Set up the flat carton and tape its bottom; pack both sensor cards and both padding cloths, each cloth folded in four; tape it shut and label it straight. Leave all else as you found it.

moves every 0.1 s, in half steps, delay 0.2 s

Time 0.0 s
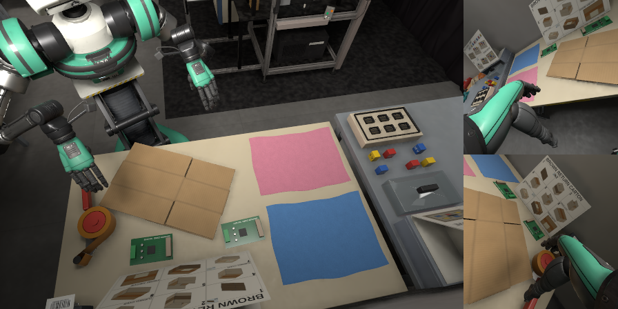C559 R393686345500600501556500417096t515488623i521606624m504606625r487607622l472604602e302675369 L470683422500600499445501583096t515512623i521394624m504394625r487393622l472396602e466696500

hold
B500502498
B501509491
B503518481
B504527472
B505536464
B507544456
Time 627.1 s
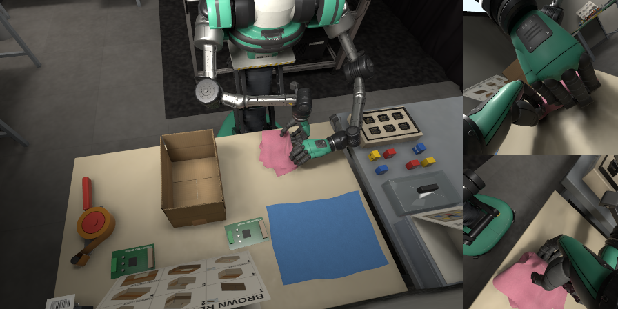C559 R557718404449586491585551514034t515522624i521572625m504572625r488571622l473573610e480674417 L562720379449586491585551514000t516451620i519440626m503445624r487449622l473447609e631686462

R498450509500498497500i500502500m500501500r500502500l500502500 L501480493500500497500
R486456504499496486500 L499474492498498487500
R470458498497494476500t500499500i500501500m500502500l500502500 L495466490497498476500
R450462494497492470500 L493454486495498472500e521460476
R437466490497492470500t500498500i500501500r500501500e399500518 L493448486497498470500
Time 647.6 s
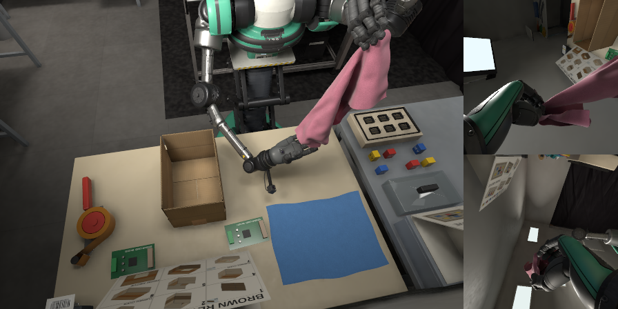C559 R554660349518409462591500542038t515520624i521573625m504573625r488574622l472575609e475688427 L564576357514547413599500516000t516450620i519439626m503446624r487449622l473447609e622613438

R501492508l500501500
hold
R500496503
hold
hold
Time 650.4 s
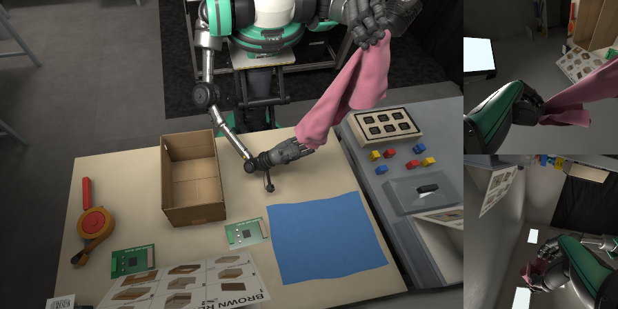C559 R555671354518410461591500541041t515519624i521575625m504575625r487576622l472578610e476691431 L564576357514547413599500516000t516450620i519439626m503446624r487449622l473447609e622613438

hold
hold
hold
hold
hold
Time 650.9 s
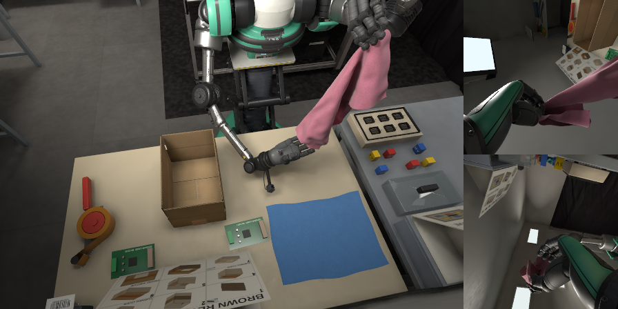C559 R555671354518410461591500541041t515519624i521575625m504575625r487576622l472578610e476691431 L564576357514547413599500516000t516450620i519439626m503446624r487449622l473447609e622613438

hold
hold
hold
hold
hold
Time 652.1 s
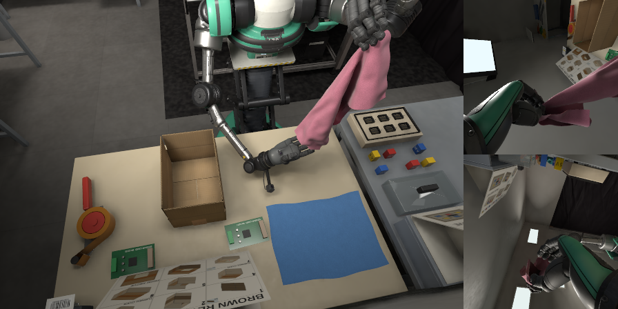C559 R555671354518410461591500541041t515519624i521575625m504575625r487576622l472578610e476691431 L564576357512547413599500514000t516450620i519439626m503446624r487449622l473447609e622613438

R496498505t500501500i500499500r500499500l500499500 L504500498500516500500
Rm500499500 L504500498500516500500
R497498503 L505500497500516500500
R496498505 L505498497500516500500
R495498503i500499500 L504500498500516500500
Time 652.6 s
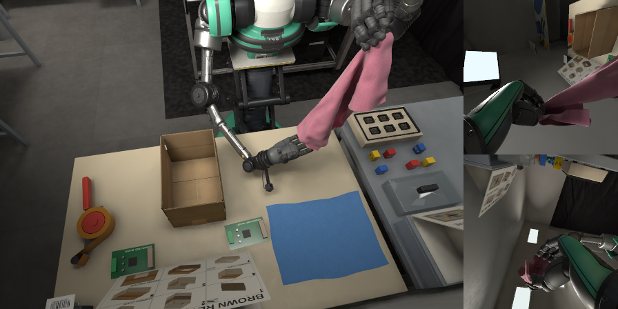C559 R554671355518410461591500541040t515519624i521574625m504575625r487575622l472577610e474692431 L565576356499547412600500499000t516450620i519439626m503446624r487449622l473447609e622615437

R495498503 L503500497500516500500
Rr500499500l500499500 L503500497500516500500
R497500503t500501500m500499500 L504500495500516500500
R496498505 L505500497500516500500
R496498505 L504500498500516500500
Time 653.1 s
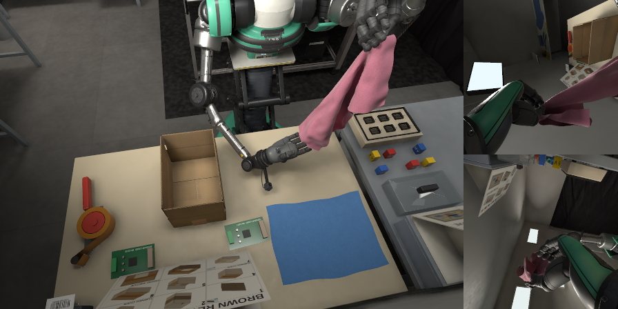C559 R553670356518410461591500541039t515519624i521573625m504574625r487574622l472576610e473692432 L565576355486547413599500485000t516451620i519439626m503446624r487449622l473447609e621616436

R496498505r500499500l500499500 L504500498500514500500
Rt500504500i500497500m500499500 L504498498500514500500
R497498503t500501500i500499500 L505498497500516500500
R497498503498498499500 L504500495500516500500
R495498503 L504500495500516500500
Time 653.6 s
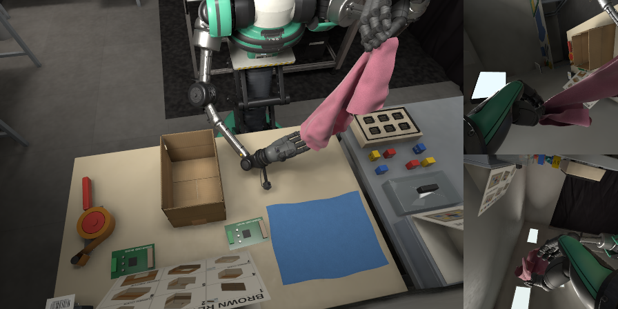C559 R552670356518410461591500541035t515522624i521572625m504573625r488573622l472575610e471692433 L566576355474547415596500471000t516451620i519439626m503446624r487449622l473447609e619615435

R496498505 L504500498500516500500
Ri500499500r500499500l500499500 L504498498500516500500
R497498503t500501500 L504498495500514500500
R495498503 L504498495501514498500t504473484
R495498503 L504500495501516498500
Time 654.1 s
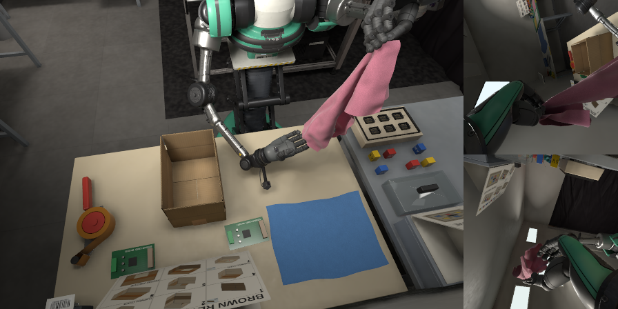C559 R551670357518409462591500542036t515521624i521572625m504572625r488573622l472575609e471693433 L567576354462547420590501457000t516451620i519439626m503446624r487449622l473447609e615612435

R496498505 L504500498500516500500
Rm500499500 L504500498500514500500
R497500503 L503500500500512500500
Le456448520
R497498503 Le460454521
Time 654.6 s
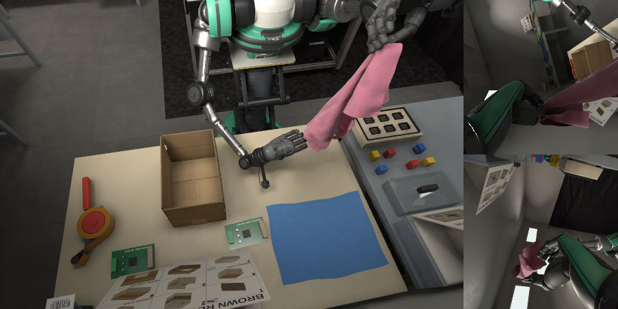C559 R550670358518409462591500542034t515522624i521571625m504572625r488572622l472574610e469693434 L568576353452547426584501446000t516450621i519439626m503446624r487449622l473447609e607604436

Le465458519
L497502503501502498500e480482511
Le496498502
L503500500
L500502500500500500500
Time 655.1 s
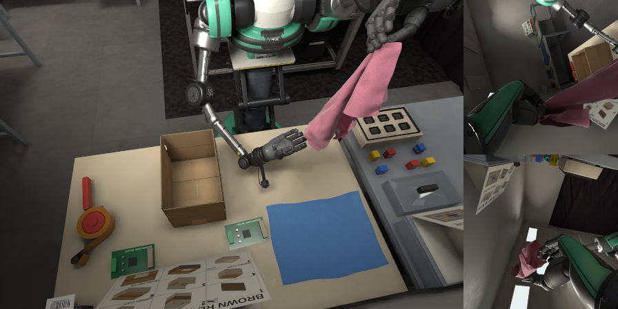C559 R550669358518409462591500542034t515522624i521571625m504571625r488572622l472574610e469693434 L567576353450547427582500443000t516450621i519439626m503446624r487449622l473447609e599595440

L500500500
L499498502e500498503
hold
hold
hold
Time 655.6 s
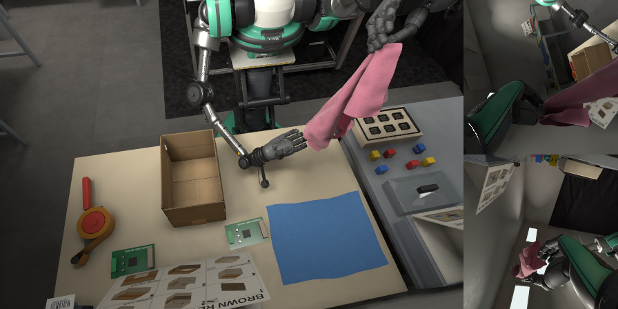C559 R550670358518409462591500542034t515522624i521571625m504571625r488572622l472574610e469693434 L567576353450547427582500443000t516450621i519439626m503446624r487449622l473447609e599595440

hold
hold
hold
hold
hold
hold
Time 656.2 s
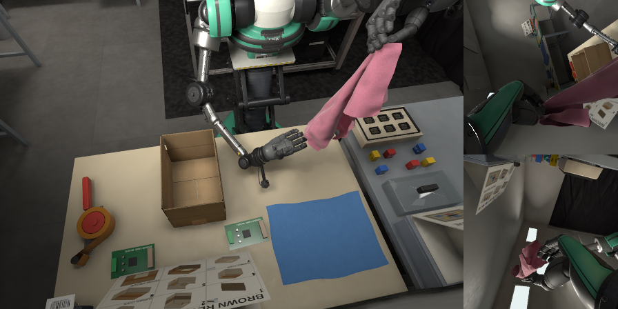C559 R550670358518409462591500542034t515522624i521571625m504571625r488572622l472574610e469693434 L567576353450547427583500444000t516450621i519439626m503446624r487449622l473447609e599595440

hold
hold
hold
hold
hold
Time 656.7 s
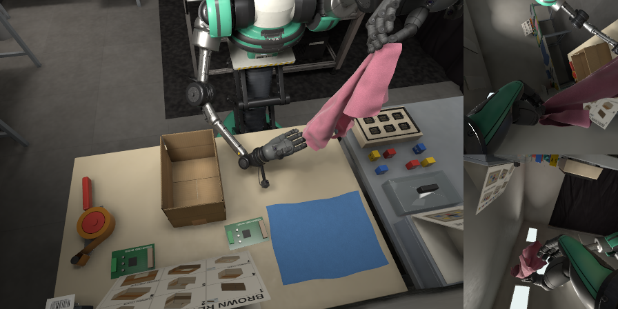C559 R550670358518409462591500542034t515522624i521571625m504571625r488572622l472574610e469693434 L567576353450547427583500444000t516450621i519439626m503446624r487449622l473447609e599595440

hold
hold
hold
hold
hold
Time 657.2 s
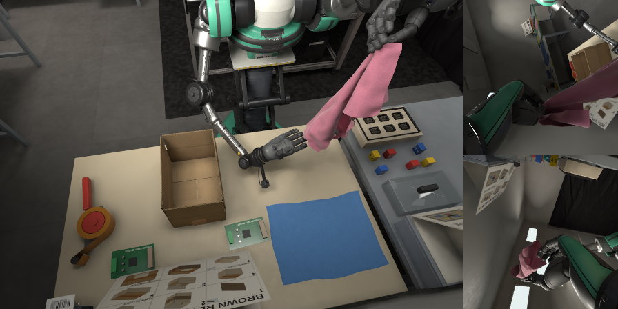C559 R550670358518409462591500542034t515522624i521571625m504571625r488572622l472574610e469693434 L567576353450547427583500444000t516450621i519439626m503446624r487449622l473447609e599595440

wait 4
R500498500500496500500 Le522524487
R502498501498492499500 L499498504
R504498501497486500500 L501500508
R506498502497482500500 L501500511
R505496504498480499500 L499500513
R505496504500480497500 L499498513
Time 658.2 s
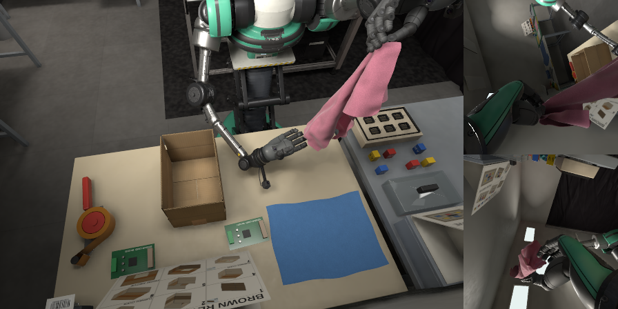C559 R550670358519409464588500547034t515522624i521571625m504571625r488572622l472574610e470692432 L567576354450547427583500444000t516450621i519439626m503446624r487449622l473447609e605601437

R503496503497482497500 L498498514
R503496503497482497500 L499500513
R505496504498480499500 L498500511
R506496502498480499500 L501500511
R506498502497480497500 L499500513
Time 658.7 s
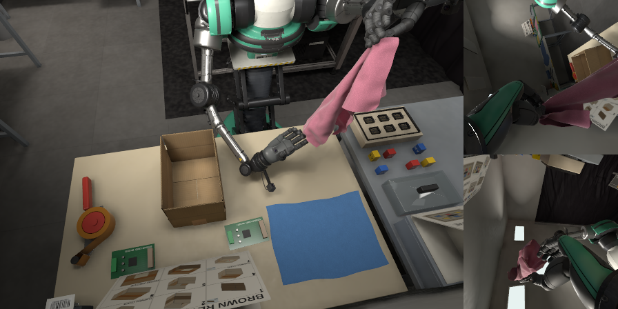C559 R551669359524408469579500562034t515522624i521571625m504571625r488572622l472574610e475688428 L567576357450547427583500444000t516450621i519439626m503446624r487449622l473447609e610608435

R505496504497482497500 L499500513
R505496504498482499500 L498498511
R505496504498480499500 L499498510
R504496501497480497500 L498500511
R506496500497482497500 L499500513
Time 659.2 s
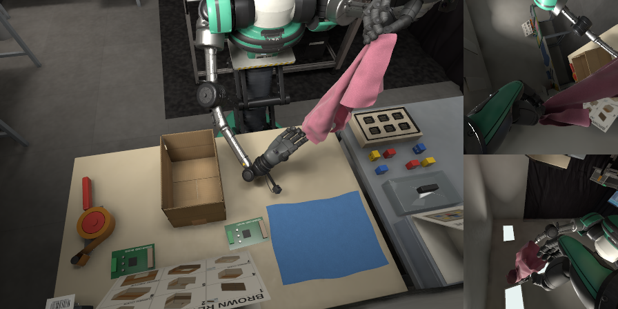C559 R553668360528407475567500574034t515522624i521571625m504571625r488572622l472574610e482684423 L567576360450547427583500444000t516450621i519439626m503446624r487449622l473447609e613611435

R506496500498484499500 L501500511
R505496504500486497500 L501498508
R503496505500492497500 L499498507e510502504
R502496504500496500500
R499498502e500498500 L499498504
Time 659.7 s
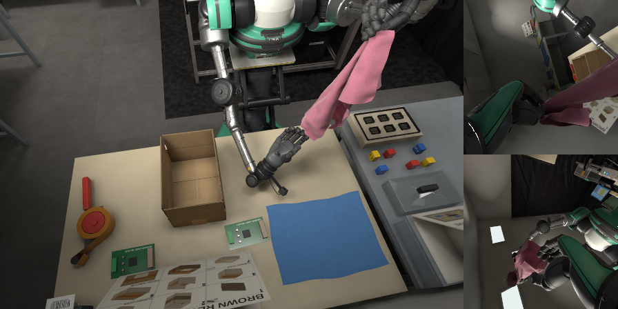C559 R554668361530406481554500584034t515522624i521571625m504571625r488572622l472574610e498674419 L567576362450547427583500444000t516450621i519439626m503446624r487449622l473447609e615613434

hold
hold
hold
hold
hold
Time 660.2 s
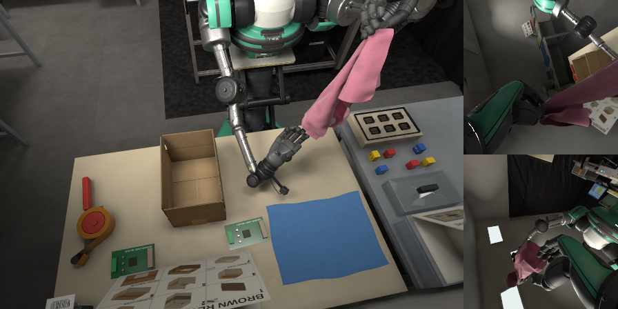C559 R554667361530406482552500585034t515522624i521571625m504571625r488572622l472574610e500673419 L567576363450547427583500444000t516450621i519439626m503446624r487449622l473447609e617613435

hold
hold
hold
hold
hold
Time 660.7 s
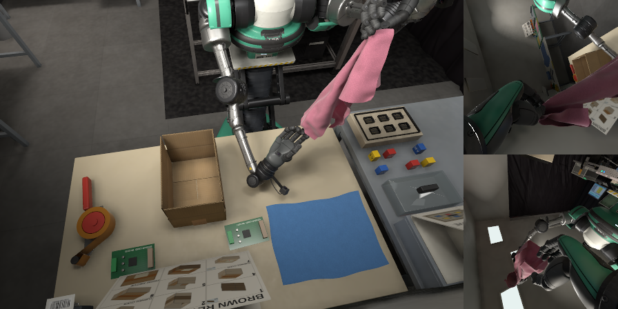C559 R554667361530406482552500585034t515522624i521571625m504571625r488572622l472574610e500673419 L567576363450547427583500444000t516450621i519439626m503446624r487449622l473447609e617613435

hold
hold
hold
hold
hold
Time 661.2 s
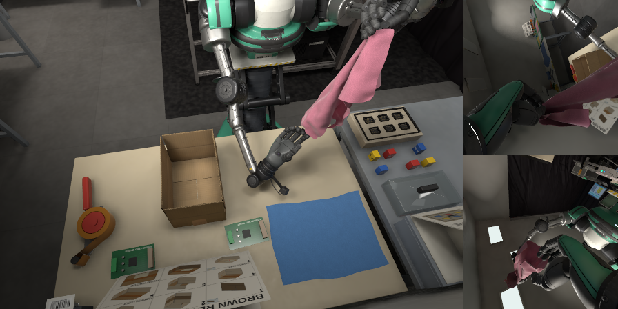C559 R554667361530406482552500585034t515522624i521571625m504571625r488572622l472574610e500673419 L567576363450547427583500444000t516450621i519439626m503446624r487449622l473447609e617613435

R501496498e493506499
R504490498r500499500l500499500e484508500
R504486498t500504500i500497500m500499500e482508500
R507482498t500501500i500499500e484506500
R508482497e490504499
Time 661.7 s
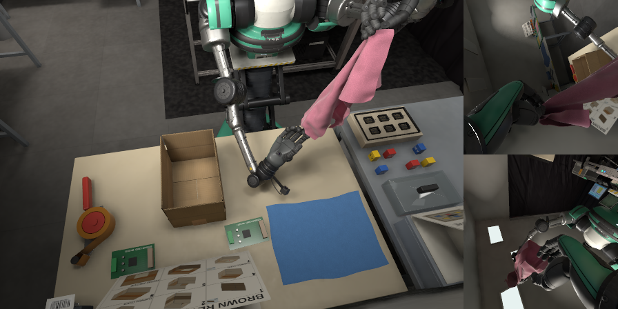C559 R555666361530406482553500585034t515522624i521571625m504571625r488572622l472574610e498674419 L567576363450547427583500444000t516450621i519439626m503446624r487449622l473447609e617613435

R508482497t500499500r500499500l501499500e494500498
R507480495e495498496
R507480495e495498496
R508482497
R508482497i500499500
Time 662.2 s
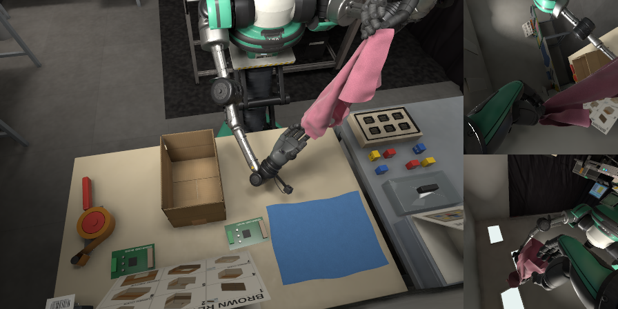C559 R557661360530406482552500585032t515523624i521570625m504571625r488570622l473573610e496674419 L567576363450547427583500444000t516450621i519439626m503446624r487449622l473447609e617613435

R507484495t500501500m500499500
R505484497
R504488498
R503492500
hold
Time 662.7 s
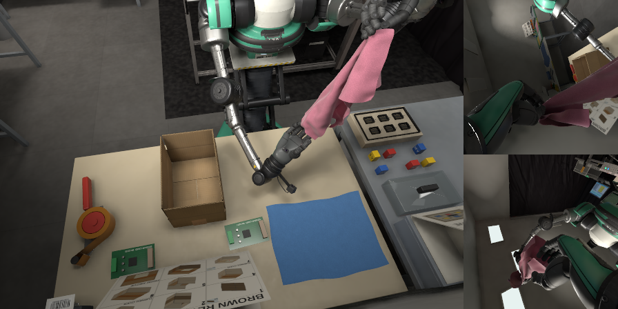C559 R558657359530406482552500585030t515524624i521569625m504570625r488570622l473573610e495673418 L567576363450547427583500444000t516450621i519439626m503446624r487449622l473447609e617613435

hold
hold
hold
Rt500502500i500497500m500498500r500497500l500498500
Rt500503500i500498500m500499500r500494500l500493500
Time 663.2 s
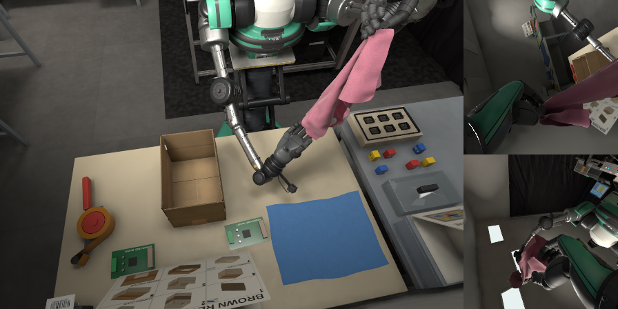C559 R559657359530406482552500585030t515524624i521569625m504570625r488570622l473573610e495673418 L567576363450547427583500444000t516450621i519439626m503446624r487449622l473447609e617613435

Rt501516496i500492498m500496499r500494500
R500498500t500503500i500498500m500497500r500498500l500497500
Rt501509498i500494499m500497500r500497500l500497500
Rt499494502i500502501m500500501r500501500l500501500
Rt500504499i500498499m500499499r500496500l500497500
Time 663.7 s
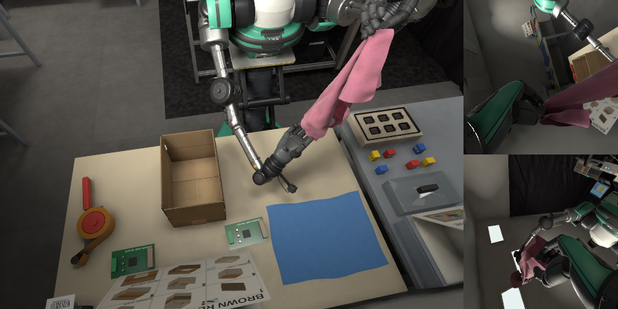C559 R559657359530406482553500585017t515533623i521564625m504566625r488565622l473567610e495673418 L567576363450547427583500444000t516450621i519439626m503446624r487449622l473447609e617613435

Rt501515495i499492497m500495498r500496500l500496500
Rt500501501i500497501m500495500r500497500l500497500
Rm500497501
Rt500495502i500503501m500501501r500498500l500498500
Rt502516494i500492496m500496498r500496500l500496500
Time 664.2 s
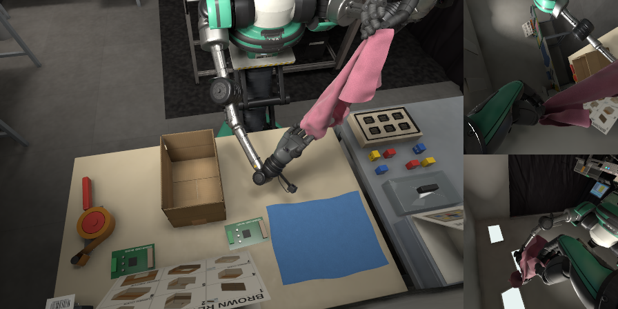C559 R559657359530406482552500585006t516539622i521559625m504561624r488561622l473563610e495673418 L567576363450547427583500444000t516450621i519439626m503446624r487449622l473447609e617613435

Rt500501500i500497500m500498500r500497500
Rt499498502m500497501
Rm500498502
Rt501510497i500495498m500497499r500497500l500497500
Rt503526488i499486494m500493496r500495500l500496500
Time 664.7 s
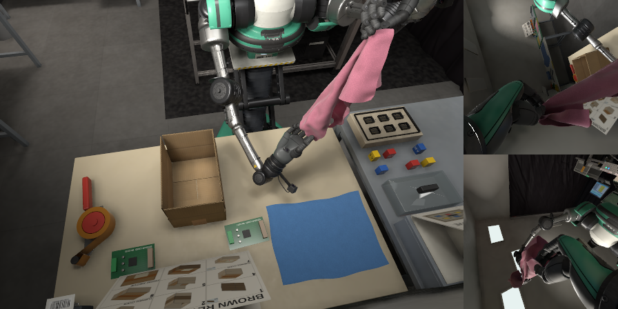C559 R559657359530406482552500585005t515538624i521557625m504559625r488557622l472559610e495673418 L567576363450547427583500444000t516450621i519439626m503446624r487449622l473447609e617613435

Rt505536480i499481491m500490495r500495500l500496500
hold
Ri500481491
hold
Ri501480491m501492497r500499500l500499500
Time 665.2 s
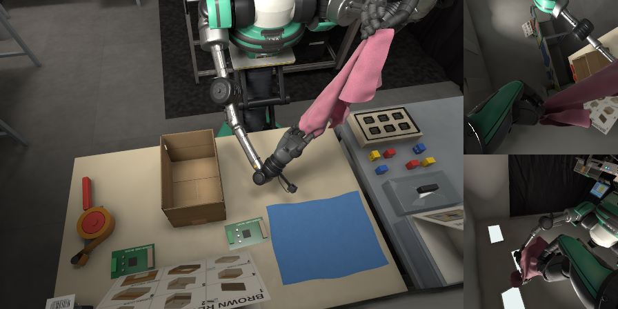C559 R559657359530406482552500585000t513546622i517556624m503554623r488552622l472554610e495673418 L567576363450547427583500444000t516450621i519439626m503446624r487449622l473447609e617613435

Rt505530482
Rm501493497
hold
Rl500499500
hold
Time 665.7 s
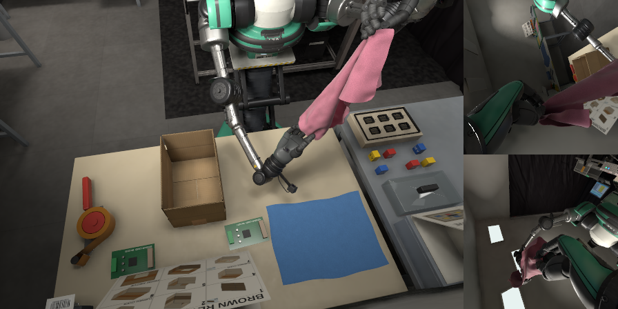C559 R559657359530406482553500585000t516548621i525555625m504553624r488551622l472553610e495673418 L567576363450547427583500444000t516450621i519439626m503446624r487449622l473447609e617613435

hold
hold
hold
hold
hold
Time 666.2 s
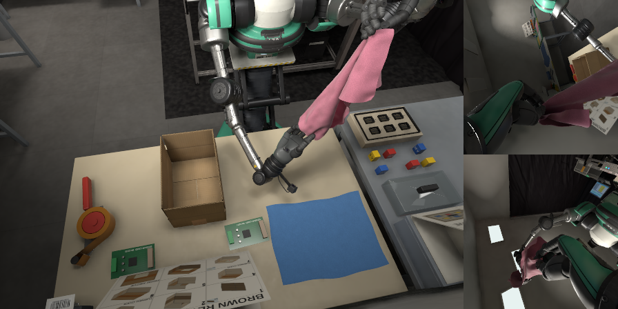C559 R559657359530406482553500585000t516548621i525555625m504553624r488551622l472552610e495673418 L567576363450547427583500444000t516450621i519439626m503446624r487449622l473447609e617613435

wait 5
R505488504502502501500 L509492505500498500500
R512476508503506503500 L519482509500494500500
R517464514505510507500 L529470512500490500500
R520456517506512508500 L535466512501488498500
R518454519506512508500 L538466512501486498500
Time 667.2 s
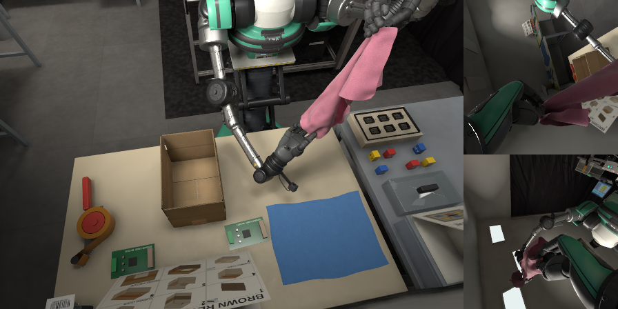C559 R560654359530407480554500584000t516548621i525555625m504553624r488551622l472552610e490676419 L569575364451547426584500445000t516450621i519438626m503446624r487449622l473447609e617612436

R514456517506512511500 L536470510501486498500t504474483
R508462515508512512500 L536476510504486498500
R502464513511512512500e443506511 L533482508504486498500
R495468512515512516500 L530488505504486498500
R491470511518512519500 L530490502504488498500
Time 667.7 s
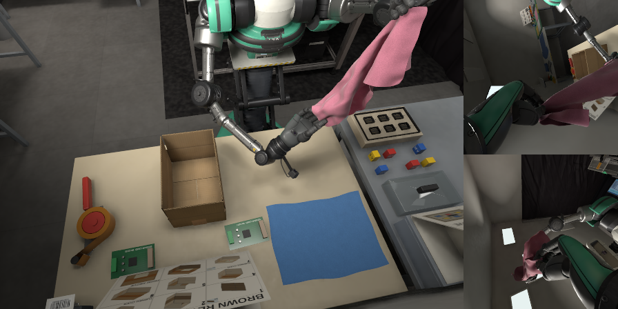C559 R564644363535411471563500578000t516548621i525555625m504553624r488551622l472552610e476682422 L579567366461549422589500455000t516450621i519439626m503446624r487449622l473447609e619607439

R486472509520512520500 L530490499504488498500
R486472509523512520500 L528490498503486500500
R485474508523514520500 L528492495504486498500
R483474507521514521500 L528494495503486497500
R481476507521512521500 L527494494503488497500
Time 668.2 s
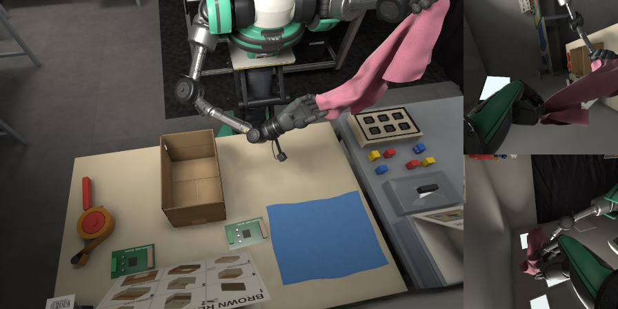C559 R563636365544424452572498570000t516549621i525555625m504553624r488551622l472552610e459682426 L587565366471552420594501466000t516450621i519439626m503446624r487449622l473447609e621603442

R481476507523512520500 L527494494504486498500
R481476507521512518500 L522496496504486498500
R481476507521512518500m501492496 L522496496506486500500
R479478509523510520500r500499500 L522500496512488505500
R478476510525510517500 L521504497516490512500
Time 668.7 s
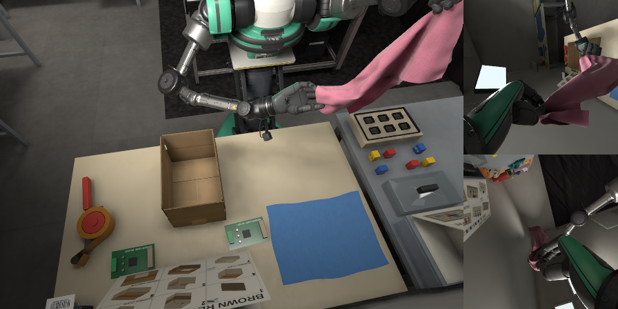C559 R558631366549444433580498560000t516549621i525555625m504553624r488551622l472552610e445674428 L594564364481556419597500478000t516450620i519439626m503446624r487449622l473447609e621600444

R474478509527510515500 L521510497519490514500
R472478510527510515500 L522516496524488515500
R471478509527508515500 L522524496525488517500
R470478511527508515500 L522532496524490518500
R467478511528510514500 L525538495524490518500
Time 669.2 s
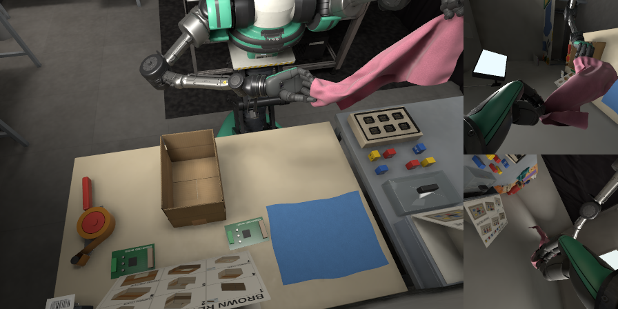C559 R552627367549468419585498552000t516549621i525554624m505553624r488550622l472552610e433658429 L600566363483566427599512488000t516450620i519439626m503446624r487449622l473447609e618596445

R468478509528510514500 L522540496524490518500
R468478509529510515500e472400532 L520544496525490517500
R469478508528510516500 L515546498525490517500
R472478508527508515500 L513546498525490519500
R476478506528508514500 L511546496525490519500
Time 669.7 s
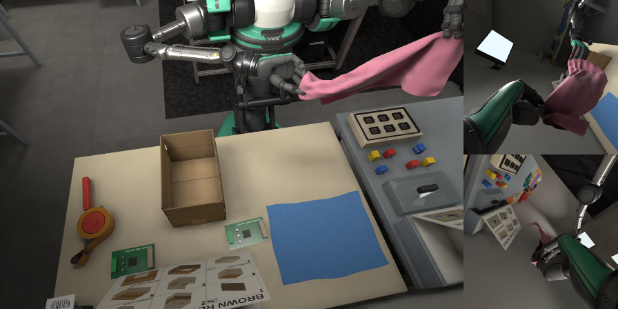C559 R544623369544496410590498544000t515549621i525554624m505553624r488550622l472552610e424633435 L605576362478578442596528502000t516450620i519439626m503446624r487449622l473447609e622602444

R482476506526508512500 L508544497521492518500
R485478505526508512500 L504542498515494516500e536550502
R486478504525508508500e506484500 L503544500510494516500
R489476504523508507500e510488495 L499544502505496515500
R489486504523508507500e508496494 L500556500505498515500
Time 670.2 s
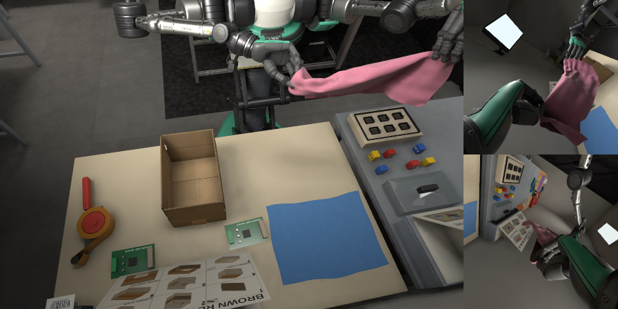C559 R537619370536522409593500537000t515549621i525554624m505554625r488550622l472552610e423618441 L607589362469584456590541516000t516450620i519439626m503446624r487449622l473447609e630614442

R490470499520506504500e510478498 L498544499502498515500e532562515
R489480501522506506500 L497552500502496515500
R489478504522508506500 L496552505502496515500
R489476504522508506500 L496552505502498515500
R490478502522508506500 L496554502502498515500
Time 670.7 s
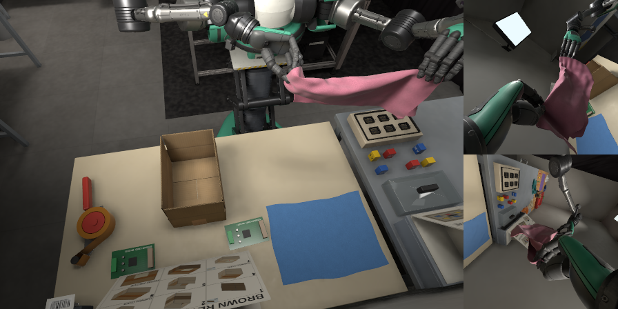C559 R534614371529542414595498531000t515549621i525554624m505554625r488550622l472552610e425614440 L607601362460581458583552521000t516450620i519439626m503446624r487449622l473447609e638631444

R493480499520506507500 L494554500502498515500
R493478499520506507500 L494552500504496514500
R494476500522508506500 L495550503504496514500
R496476502522508506500 L493550505502498515500
R497476500522508506500 L493548505502498515500e510546525
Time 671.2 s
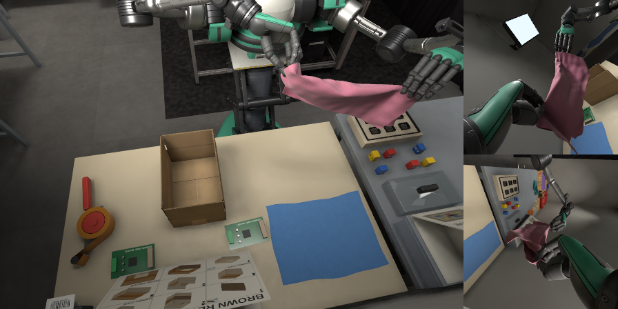C559 R531609371520559422597498524000t515550621i525554624m505554625r488550622l472552610e429609438 L605615363451576458574562525000t516450620i519439626m503446624r487449622l473447609e643646448

R498476499522508506500 L490548502502498515500e509542526
R500476497520508504500 L490544502502496515500
R501476498519512503500 L489542504501496514500
R503476497519514503500 L485540508499498513500
R504474495520516501500e531468498 L481540510498498511500
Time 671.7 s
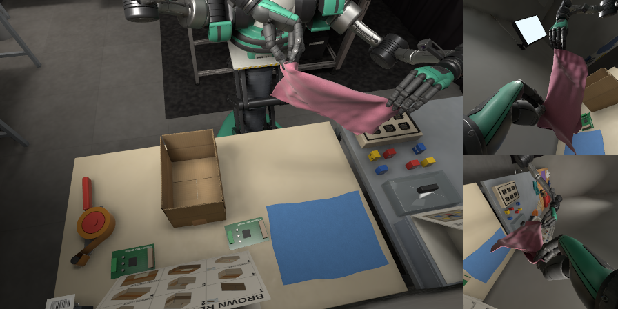C559 R530604372512574433599499517000t515550620i525554624m505554625r488550622l472552610e436603435 L603627363442570459565571529000t516450620i519439626m503446624r487449622l473447609e645658455

R508474494518516500500 L477538512498496511500
R509474492518518500500 L474538512498496511500
R509474492518518500500 L468538515498496511500
R511472491518516500500 L466536515498498511500
R512472489517516499500 L463534515498498511500
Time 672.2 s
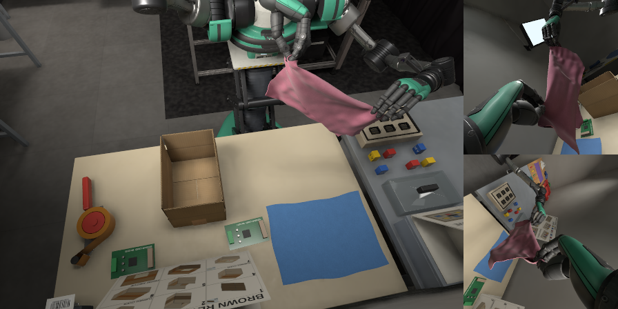C559 R531598371503584446600498503000t515551620i525554624m505555625r488550622l472552610e444595434 L597637366436563456556577530000t516450620i519439626m503446624r487449622l473447609e645669462

R515472489517516499500 L461532517498496511500
R515474489516516500500 L463530515496496510500
R514476491514514502500 L467526514498498509500
R511480494510510501500 L474518512499500507500
R507486495507506498500 L482512508499500504500
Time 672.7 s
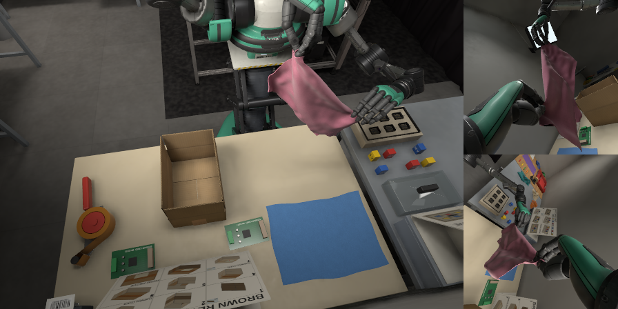C559 R534591368496592461599499488000t515551620i525554624m505555625r488550622l472552610e456590431 L588645370432556453547583530000t516450620i519439626m503446624r487449622l473447609e643680469

R501492498503504500500 L490506505
R500498500
hold
hold
hold
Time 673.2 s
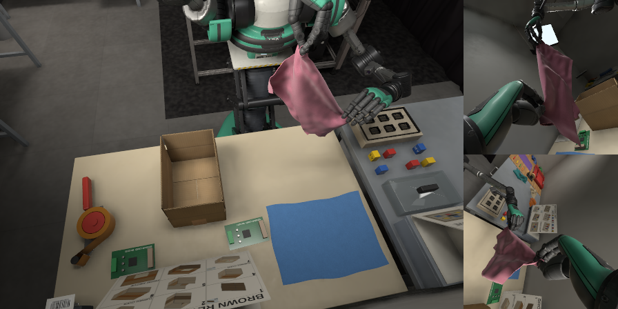C559 R536588367494594466598500482000t515551620i525554624m505555625r488550622l472552610e462588431 L584648371430553452544585529000t516450620i519439626m503446624r487449622l473447609e641683472

hold
L500498500500498500500
hold
hold
hold
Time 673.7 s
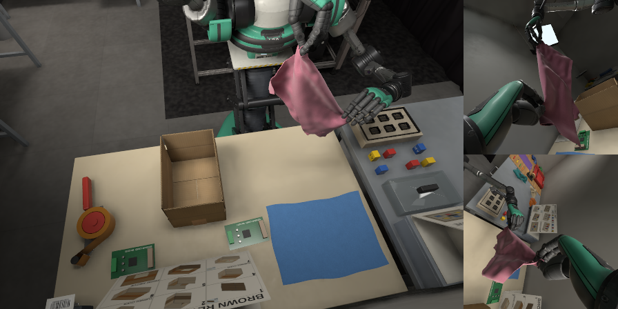C559 R536588367494594466598500482000t515551620i525554624m505555625r488550622l472552610e461588431 L584648371430553452544585530000t516450620i519439626m503446624r487449622l473447609e641683472

Lt503480488i501522491m501505497r500497500l499498500
Lt500501499i502507497m501494500r500488501l498490501
Lt499524504i502492499m501483501r500484500l500485501
Lt498530504i502488499m500483501r500481500l500483500
Lt498531503i501485500m500486501r501489499
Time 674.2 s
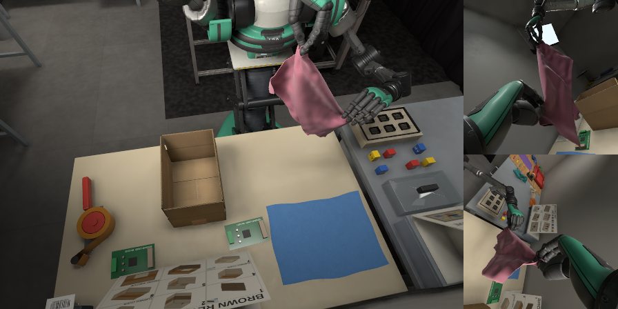C559 R536588367494594466598500482000t515551620i525554624m505555625r488550622l472552610e461588431 L584648371430553451544585530000t517450620i519438626m504445624r487445622l472444610e641683472

Lt499514501i500492500r500492499l501492499
Lt500504500i500498500l500495499
Lr500498500
hold
hold
